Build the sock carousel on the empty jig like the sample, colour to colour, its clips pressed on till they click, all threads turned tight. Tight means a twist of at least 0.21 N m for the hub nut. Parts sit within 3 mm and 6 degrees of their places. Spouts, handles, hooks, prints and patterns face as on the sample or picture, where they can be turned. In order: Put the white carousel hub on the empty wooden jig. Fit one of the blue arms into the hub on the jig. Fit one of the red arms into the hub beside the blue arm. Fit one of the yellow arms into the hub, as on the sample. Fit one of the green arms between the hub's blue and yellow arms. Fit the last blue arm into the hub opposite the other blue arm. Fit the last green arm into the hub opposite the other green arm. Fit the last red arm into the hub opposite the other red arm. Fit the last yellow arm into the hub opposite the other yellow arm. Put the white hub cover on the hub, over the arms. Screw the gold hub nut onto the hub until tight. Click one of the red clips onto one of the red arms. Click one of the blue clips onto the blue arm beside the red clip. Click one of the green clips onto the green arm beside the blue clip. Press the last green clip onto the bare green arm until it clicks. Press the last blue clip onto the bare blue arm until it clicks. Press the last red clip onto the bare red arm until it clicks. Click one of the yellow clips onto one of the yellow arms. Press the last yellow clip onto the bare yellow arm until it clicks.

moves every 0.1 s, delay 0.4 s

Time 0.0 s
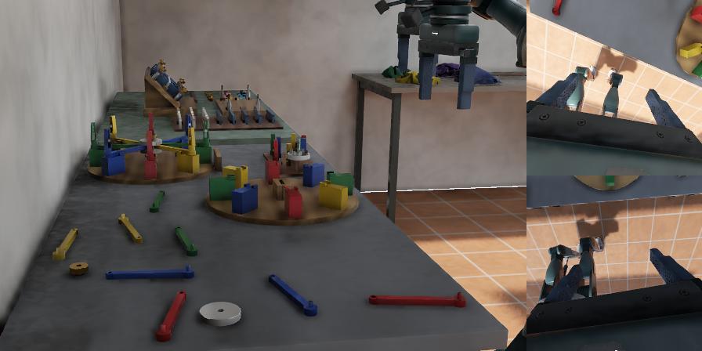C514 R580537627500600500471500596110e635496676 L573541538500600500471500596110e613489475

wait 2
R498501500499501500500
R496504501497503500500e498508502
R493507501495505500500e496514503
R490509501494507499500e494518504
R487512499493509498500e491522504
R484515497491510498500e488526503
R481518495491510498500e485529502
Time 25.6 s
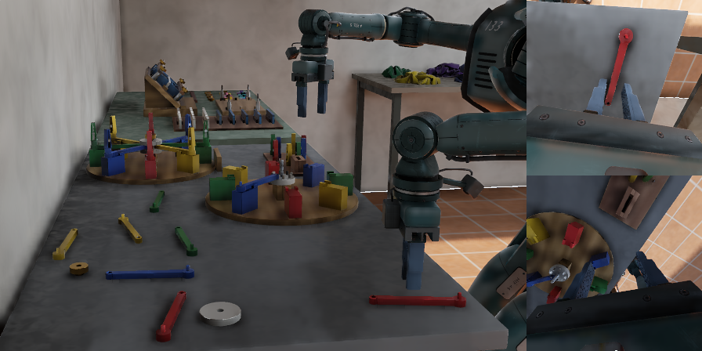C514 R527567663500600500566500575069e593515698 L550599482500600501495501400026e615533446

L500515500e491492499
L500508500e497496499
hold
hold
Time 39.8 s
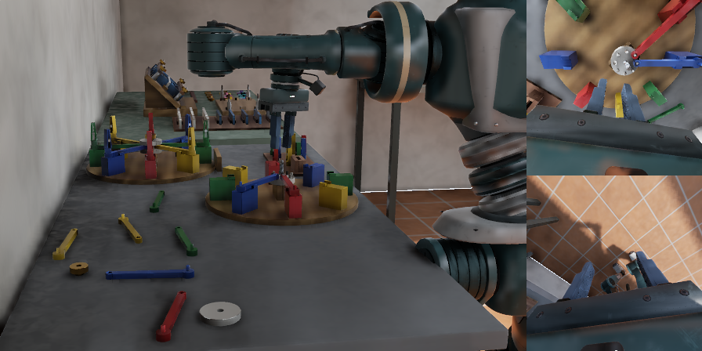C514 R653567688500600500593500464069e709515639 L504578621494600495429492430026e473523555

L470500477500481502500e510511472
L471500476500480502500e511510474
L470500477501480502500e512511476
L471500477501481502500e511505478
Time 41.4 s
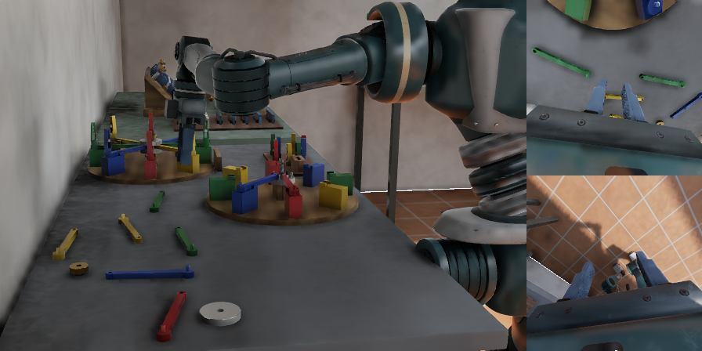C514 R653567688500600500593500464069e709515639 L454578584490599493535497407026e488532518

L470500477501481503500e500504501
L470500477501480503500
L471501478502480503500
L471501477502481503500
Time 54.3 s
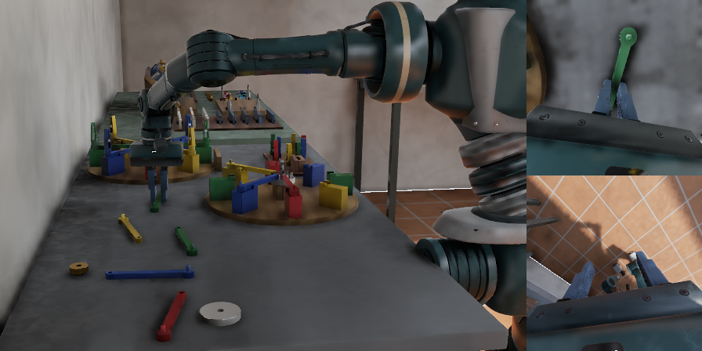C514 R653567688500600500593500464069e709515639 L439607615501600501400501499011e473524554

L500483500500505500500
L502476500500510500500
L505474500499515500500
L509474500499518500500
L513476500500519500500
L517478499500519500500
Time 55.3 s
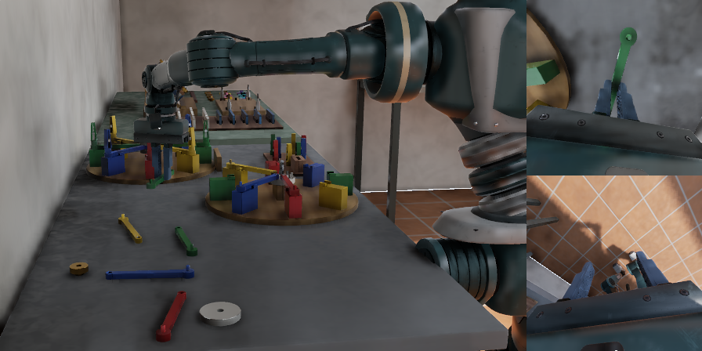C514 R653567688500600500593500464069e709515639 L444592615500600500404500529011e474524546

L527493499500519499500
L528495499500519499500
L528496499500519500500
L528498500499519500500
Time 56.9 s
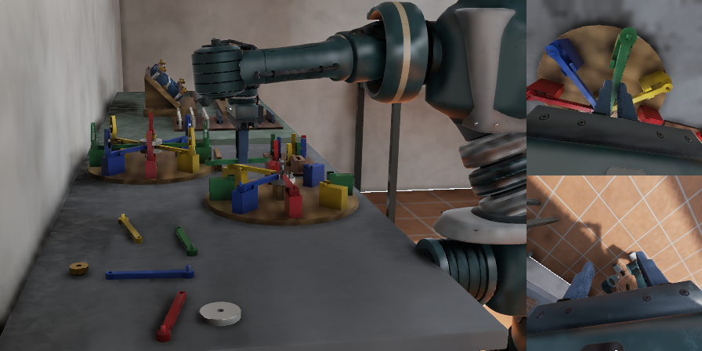C514 R653567688500600500593500464069e709515639 L488585613501600500483500598011e477527538

hold
L499503500
L499506500
L500508500
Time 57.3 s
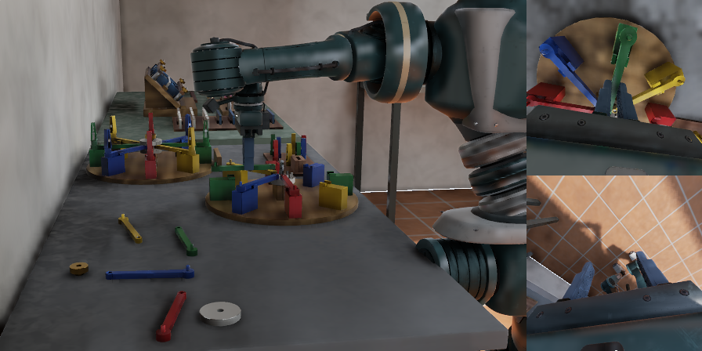C514 R653567688500600500593500464069e709515639 L489588613501600500487500599011e477527538

L500508500
L500507500
L500506500
L500504500
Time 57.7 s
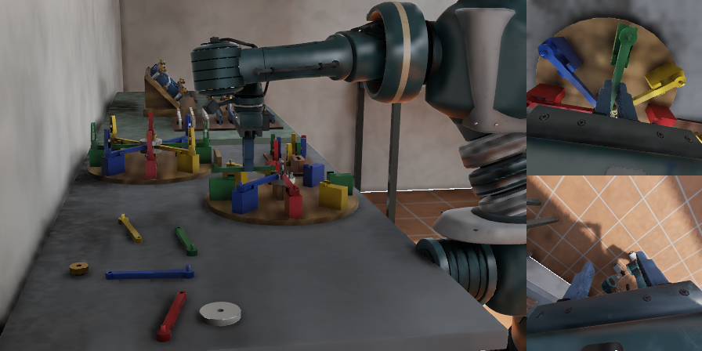C514 R653567688500600500593500464069e709515639 L489589613501600500487500599011e477526538

hold
hold
L500500500500500500510
hold
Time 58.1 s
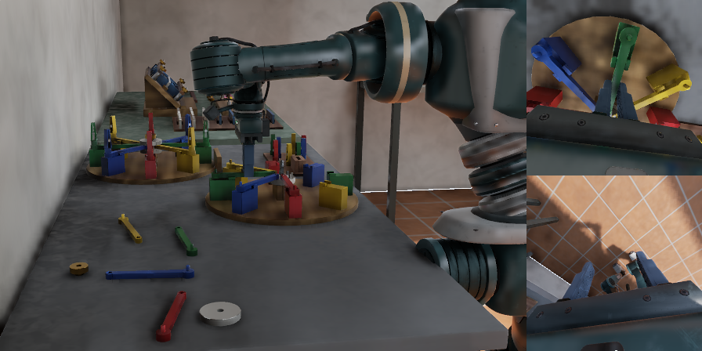C514 R653567688500600500593500464069e709515639 L489592613501600500487500599011e477526539

hold
hold
hold
hold
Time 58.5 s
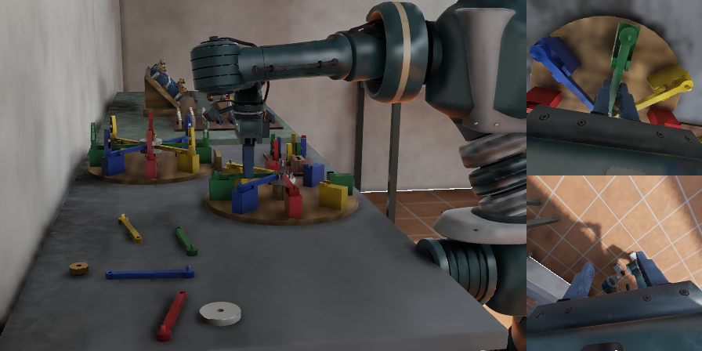C514 R653567688500600500593500464069e709515639 L489592613501600500487500599019e477526539

L500490500
L500480500
L500475500e501503498
L500478500e501506499
L500487500e500502500
L500496500
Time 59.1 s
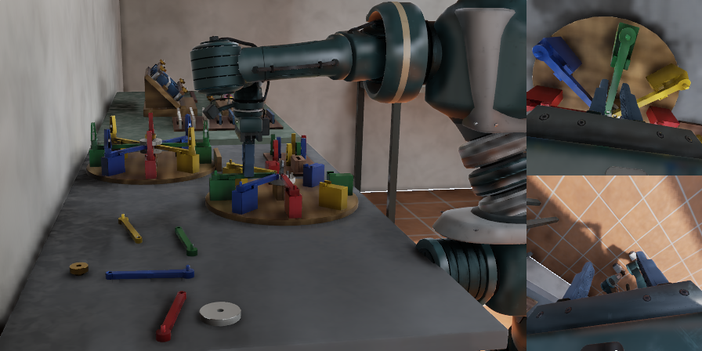C514 R653567688500600500593500464069e709515639 L489590613501600500487500599021e477526539

hold
hold
B500500501
B498498510
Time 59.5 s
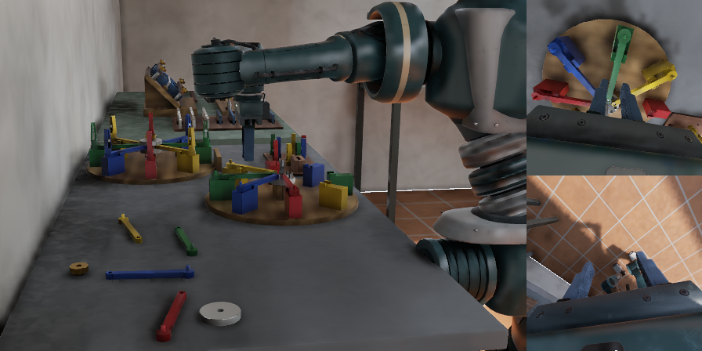C514 R653568688500600500593500464069e709516639 L489582613501600500487500599021e477527538

B494495527
B490492546
B487490558
B486489563
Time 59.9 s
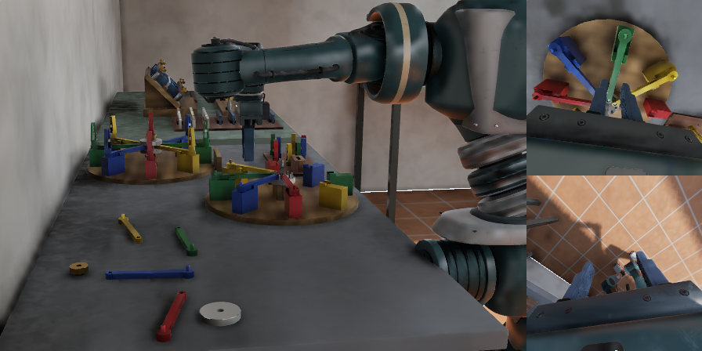C514 R652567689500600500593500464069e709516640 L489582612501600500486500599021e477527537

B487489559
B490491548
B494495532
B497498516
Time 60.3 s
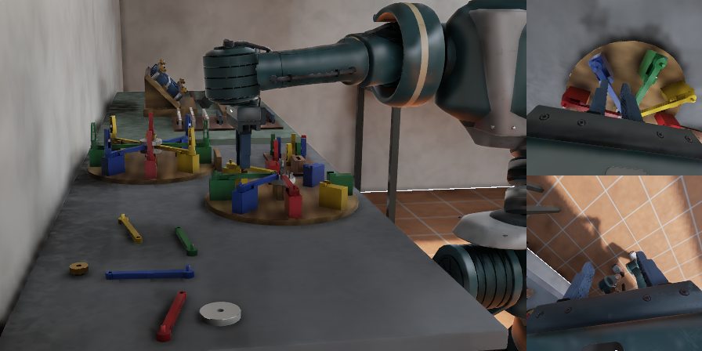C514 R636567690500600500598500479069e700516650 L486582588501600500471500596021e487527512

B498501514
B495503527
B492504545
B489504558
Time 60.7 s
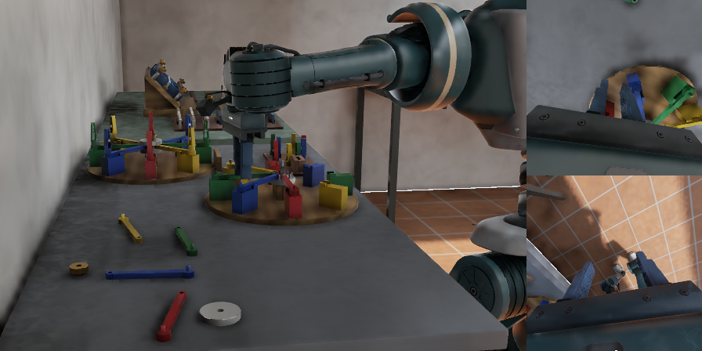C514 R626567689500600500599500489069e693516656 L487582573501600501462500592021e494527498

B488505563
B488505559
B491504547
B494502530
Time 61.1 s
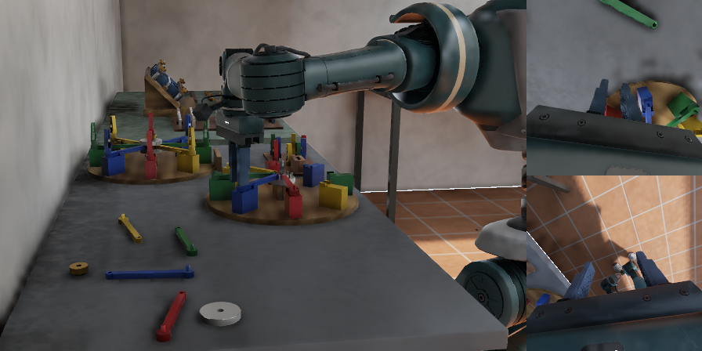C514 R613567687500600500600500499069e685516659 L485582558501600500453500588021e498527487

B498500512
hold
hold
hold
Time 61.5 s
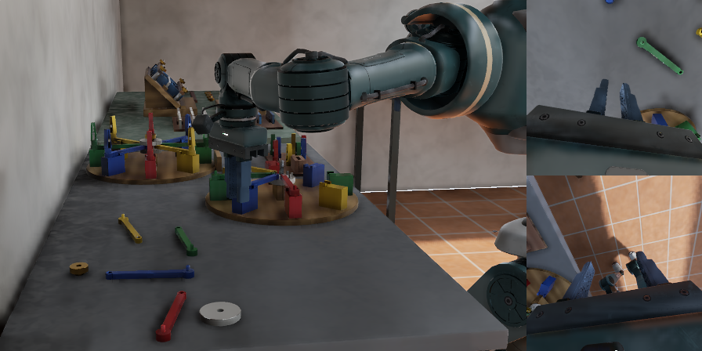C514 R591567679500600500599500514069e666516664 L486582532501600501440500580021e511527463

hold
hold
hold
L491500494500503500505
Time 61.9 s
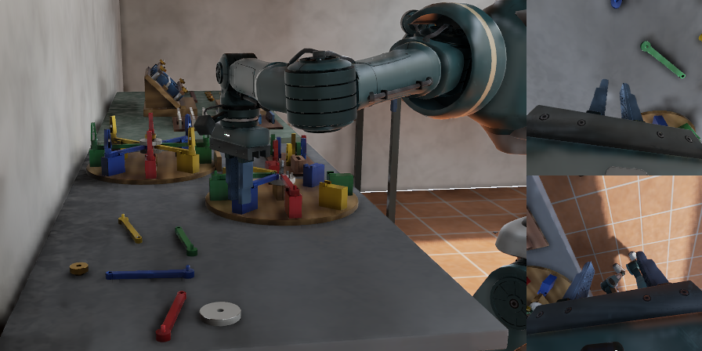C514 R590567679500600500599500515069e664516664 L486582532500600501439500579021e513527461

L481500487500507500500
L470500479500511500500
L462500474500515500500
L456501470500517500500e499500501
L455503470500517500500e496502504
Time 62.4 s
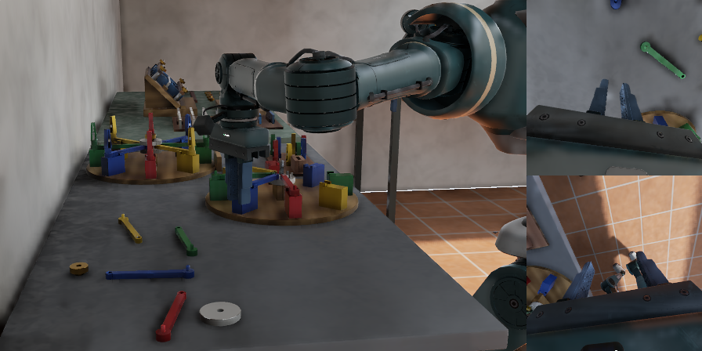C514 R590567679500600500599500515069e664516664 L484582530500600501442500581026e513527460

L456508471499517500500e493501506
L458515472499517501500
L464526476499517501500
L473533482500516501500
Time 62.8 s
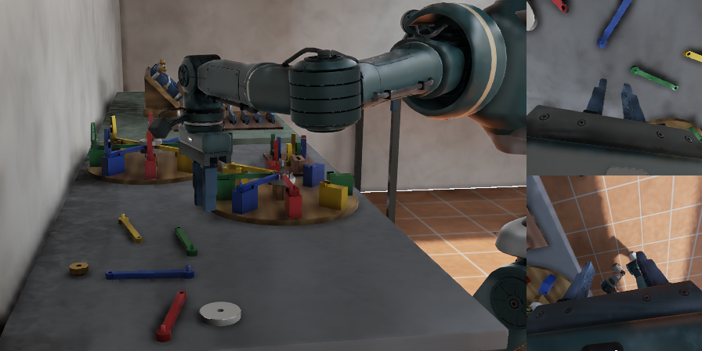C514 R590568679500600500599500515069e664516664 L467583519501600501460499592026e513527460

L484532490500513500500
L493526496500508500500
L499514499500504501500
L500505500
